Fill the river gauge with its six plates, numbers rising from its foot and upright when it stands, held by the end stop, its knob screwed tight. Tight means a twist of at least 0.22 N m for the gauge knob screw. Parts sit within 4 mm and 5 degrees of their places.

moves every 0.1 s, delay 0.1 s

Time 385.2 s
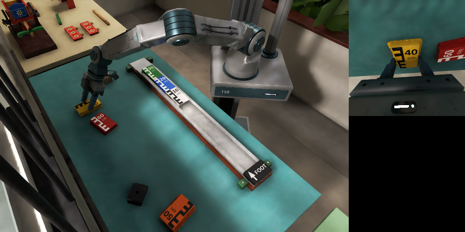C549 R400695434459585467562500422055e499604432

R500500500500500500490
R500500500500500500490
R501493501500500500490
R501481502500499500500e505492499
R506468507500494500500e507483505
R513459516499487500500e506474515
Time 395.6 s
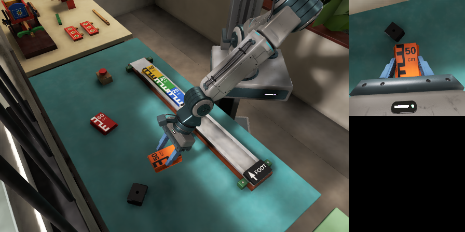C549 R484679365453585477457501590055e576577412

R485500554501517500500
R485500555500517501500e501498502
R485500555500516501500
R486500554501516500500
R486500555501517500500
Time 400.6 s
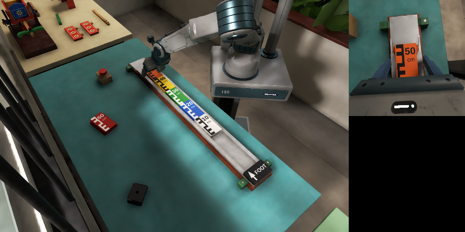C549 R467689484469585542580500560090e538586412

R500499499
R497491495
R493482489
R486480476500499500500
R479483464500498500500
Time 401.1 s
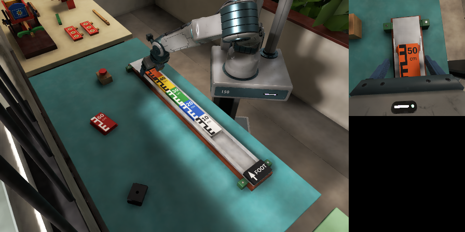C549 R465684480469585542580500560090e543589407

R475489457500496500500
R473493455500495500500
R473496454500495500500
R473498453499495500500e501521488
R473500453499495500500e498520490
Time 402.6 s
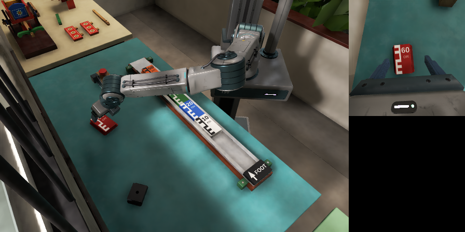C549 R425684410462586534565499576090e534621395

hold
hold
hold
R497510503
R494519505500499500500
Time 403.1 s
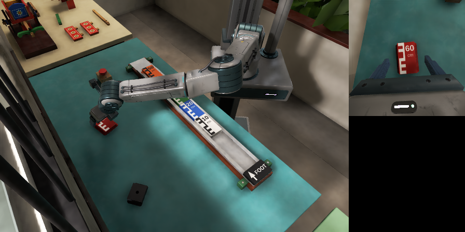C549 R424687409461586533564500577090e533622396

R493521506
R495517505
R497510503
hold
hold
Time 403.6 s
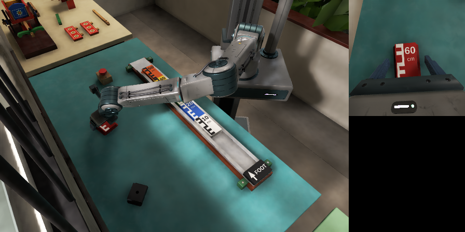C549 R421695411460586533564500577090e530626396

hold
R500500500500500500460
R500500500500500500460
R500500500500500500460
R501500500500500500460
R500500500500500500490
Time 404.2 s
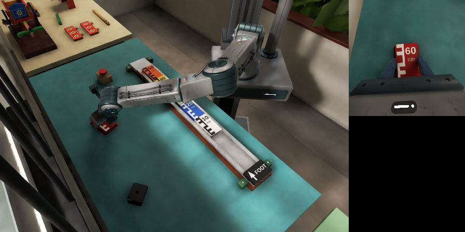C549 R421695411460586533564500577055e531626396

R500500500500500500490
R500493502500500500490
R501482505
R504472514500501500500e506484501
R509468529500502500500e509477502
R512472541500503500500e509473504
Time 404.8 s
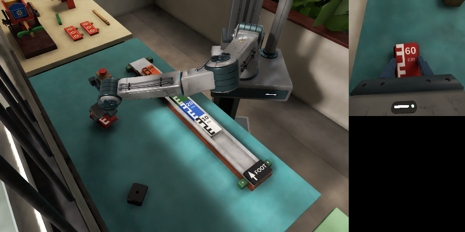C549 R423685418461586533565500576055e533618397

R514480550500504500500e506476505
R515489553500504500500
R515494555501504500500
R515497555501505500500
R515499555500505499500
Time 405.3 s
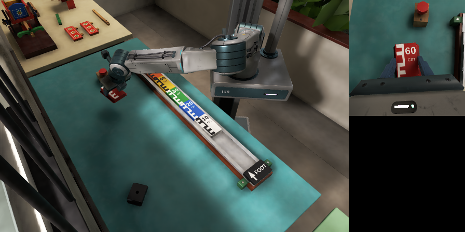C549 R431679447463586536570500571055e534606401

R515500555500505499500e491484512
R516500555500504500500e490485513
R516499554501504500500e489483516
R515499555501505500500e486482520
R515500555500505500500e483482523
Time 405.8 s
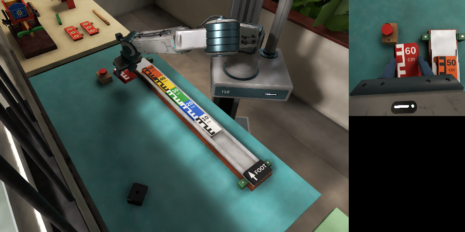C549 R439679477467586539576500565055e528596410

R515501554500504500500e482482526
R515503553500504500500e481482529
R515506552500503500500e479483532
R512509545500502500500e481485531
R509512532e484490527
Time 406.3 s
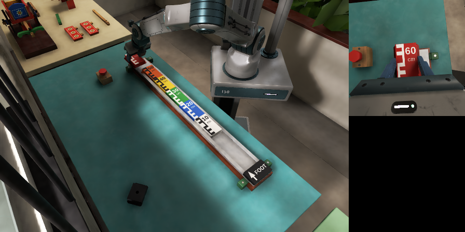C549 R447682505469586541580500560055e517586426

R505511517e490495517
R502505506e496498507
Re499499501
hold
R500500500
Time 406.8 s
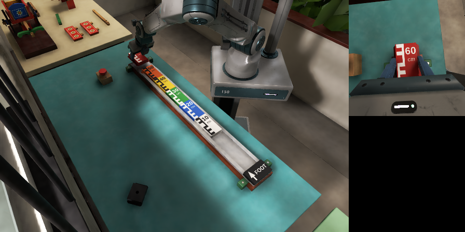C549 R448684509469586541580500560055e514585431

R501503499
R502508498501501500500
R503510496
R505509493
R508506490
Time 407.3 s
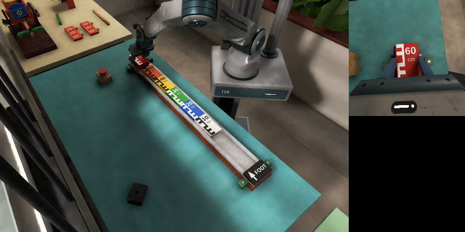C549 R449688508470586542580499560055e514586430

R511503486
R514501481
R517500477
R520500474
R522500472
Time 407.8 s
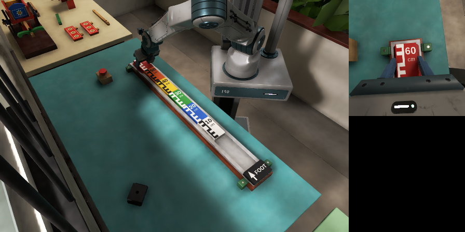C549 R457689497469586542580500560055e523584422

R522500472
R520500474
R517499479500500499500
R512499486
R507500492
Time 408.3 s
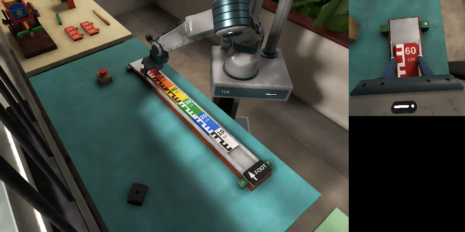C549 R466689485469586542580500560055e536585413

hold
hold
hold
R501500501500500500535
hold
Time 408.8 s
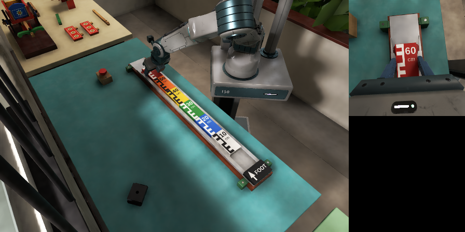C549 R467689484469586542580500560076e537586412

hold
hold
R499495497
R500485491
R500480479500499500500e528512479
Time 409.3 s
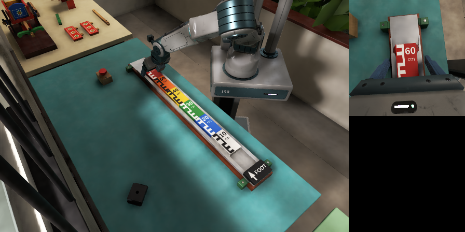C549 R467686482470586542580500560090e540586410

R500481464500498500500e537518473
R500485452501496500500e540518476
R500490447501494500500e539516480
R500495446500493500500e534515485
R500498446500492500500e531514488
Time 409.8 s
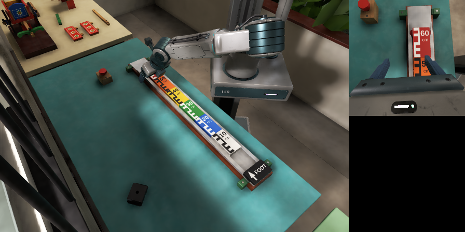C549 R467679457466585539575499566090e560595399

R499499446500492500500e528513490
R499500445500492500500e524512492
R499501445500491500500e522512493
R500500445499491500500e520512494
R500500445499492500500
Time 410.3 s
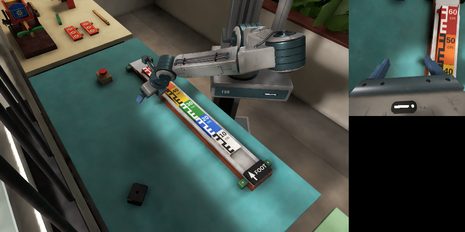C549 R467679427460585534563499577090e574603394

R500500445500492500500
R499500445500491500500
R500500445499491500500
R500500445499492500500e506513495
R499500445500492501500
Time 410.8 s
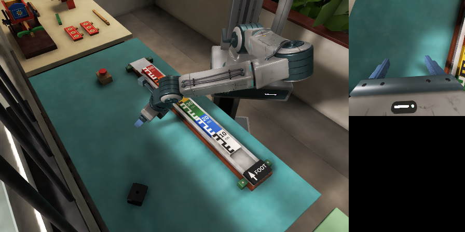C549 R467678397455585527551499586090e579609392

R499501444500491501500
R500500445500491500500
R500500445499491500500
R499501445499492500500e492514496
R500501445500492500500e489517495
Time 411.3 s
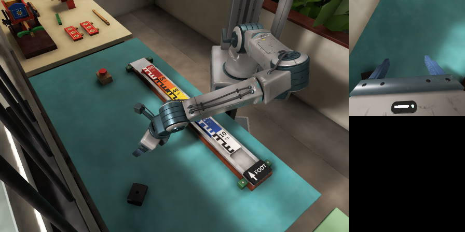C549 R467679367451585520536500593090e576616389

R500502445500492500500e484516495
R499505446499493501500e480517495
R499509448499495501500e477521496
R500513457499497500500e477521497
R500516471
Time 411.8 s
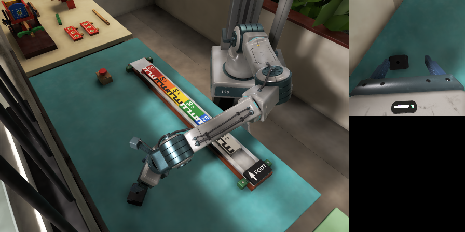C549 R468683339449585515527499596090e565627387

R500513484499499500500
R500507494
hold
hold
hold
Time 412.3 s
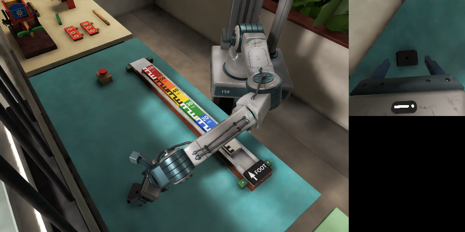C549 R468686335449585514526500597090e563630386

hold
R496510501
R491520502
R490522502
R493517502
R497510501500499500500
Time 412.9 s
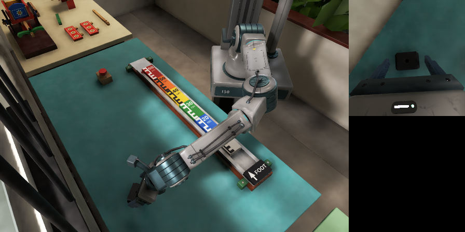C549 R465694336449585514526500597090e560634386

hold
hold
hold
R500499500500500500460
R500500500500500500460
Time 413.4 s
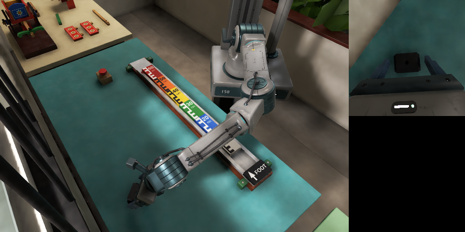C549 R464695336449585513525500597089e559634386

R500500500500500500460
R500500500500500500490
R500498500500500500490
R499489503500500500490
R499477508
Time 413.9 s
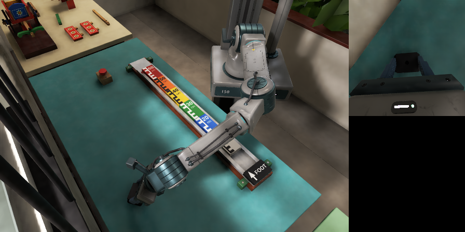C549 R464694336449585513525500597055e560633386

R499470520500501500500
R498469534500503500500e519476502
R497475545500504500500
R497484551501505500500
R496491554501507500500
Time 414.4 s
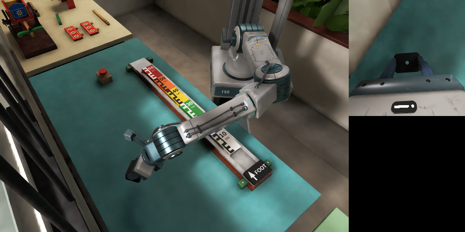C549 R463680355449585516530500595055e569620388

R496495555501508500500e511485504
R496497556500507500500e508486504
R496499556500507500500e505487504
R496500555501508500500e502488504
R496500555501508500500e499489504
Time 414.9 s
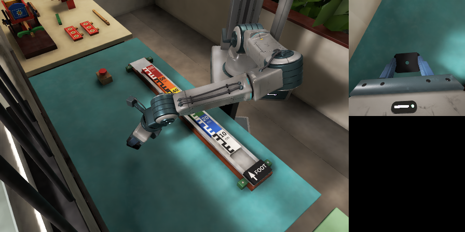C549 R460679385452585522543500590055e573612390

R496499555500507500500e496489504
R496499555500507500500
R496500555501508500500
R497500555501508500500
R497499555500507500500
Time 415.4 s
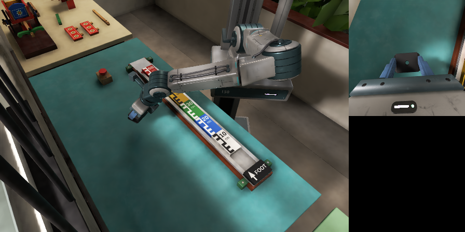C549 R458679415456585529555500584055e569605393

R496500555500507500500e483488506
R496500555500508500500e480491506
R496500554500508500500e478489508
R497500555500507500500e475488510
R497500555501507500500
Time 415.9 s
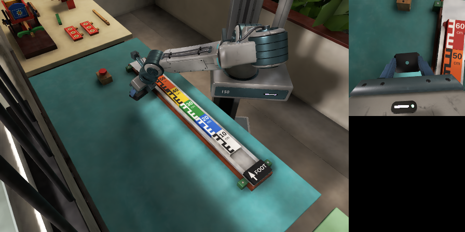C549 R456679445460585534566500575055e557598398

R497499554501507500500
R496499554500507500500
R496500554500507500500
R496500554500508500500
R496501554500507500500e466492522
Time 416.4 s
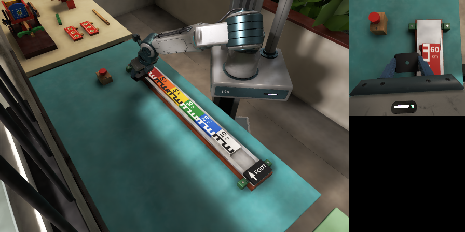C549 R454679475465585540575500566055e540590407

R497502554500506500500e466491525
R497504553500504500500e465489530
R497507548500503500500e467487534
R497511537e473491530
R498512524
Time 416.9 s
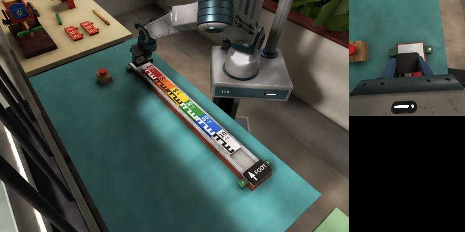C549 R452682502468585542580500560055e522585423

R499508511
hold
hold
hold
R502505498
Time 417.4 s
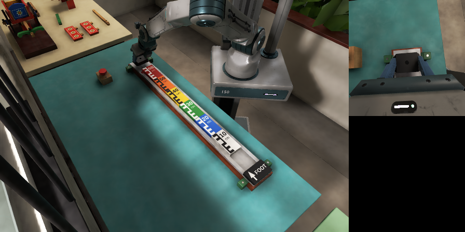C549 R451684505468585542580500560055e519584427

R503511496
R504511494501499501500
R506508493
R509504489500500500500
R512502484
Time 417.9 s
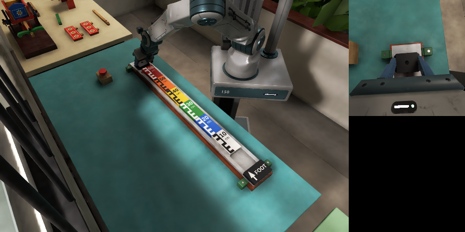C549 R454689501467584543580500560055e520584426

R514501480
R516500479
R517500478
R517500478
R515499480
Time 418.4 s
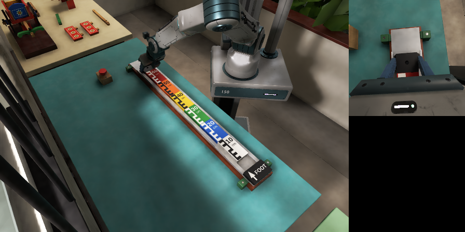C549 R462689490467584543580500560055e531584417

R513499483
R509500488
R506500492
hold
R501499499
